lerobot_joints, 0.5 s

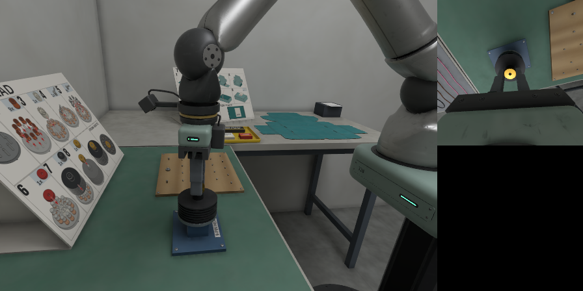R joints 13 39 29 100 -24 47 -141, 563 80 907, 0 0 -100, -20 -98 0, 24. Torso joints 529. Base. Camera 588 476 1133, -14 -93 -35, -99 14 4
{"j1.pos": 12.5, "j2.pos": 39.2, "j3.pos": 28.6, "j4.pos": 100.5, "j5.pos": -24.4, "j6.pos": 46.6, "j7.pos": -140.9, "grip.pos": 22, "t1.pos": 529.0, "forward.pos": 0.0, "left.pos": 0.0, "turn_left.pos": 0.0}

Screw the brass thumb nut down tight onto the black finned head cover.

{"j1.pos": 8.2, "j2.pos": 38.0, "j3.pos": 22.5, "j4.pos": 100.5, "j5.pos": -19.2, "j6.pos": 45.3, "j7.pos": -122.2, "grip.pos": 0, "t1.pos": 530.1, "forward.pos": 0.0, "left.pos": 0.0, "turn_left.pos": 0.0}
